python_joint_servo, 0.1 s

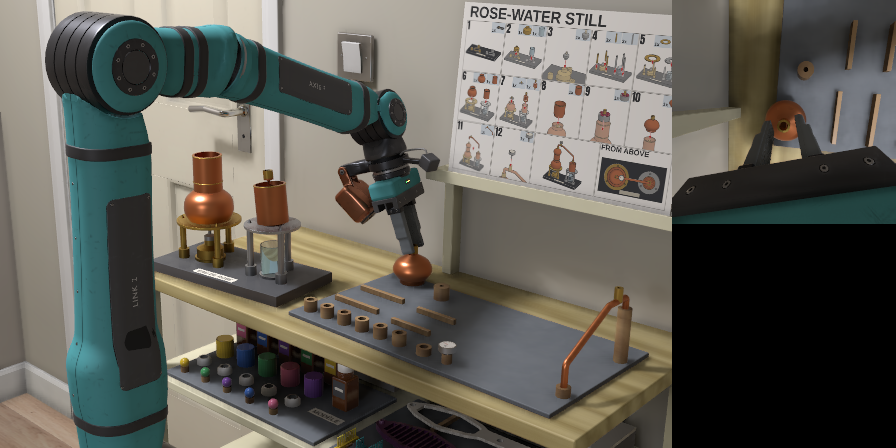R joints -11 -4 114 -19 66 -97, 616 38 78, 14 -28 -95, -90 -43 -1, 31. Camera -443 -1133 598, 58 76 -29, 80 -61 0
arm.servo_j([-0.191, -0.075, 1.994, -0.337, 1.155, -1.693])
arm.gripper.move(0.031)

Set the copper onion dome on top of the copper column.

arm.servo_j([-0.189, -0.074, 1.998, -0.337, 1.150, -1.693])
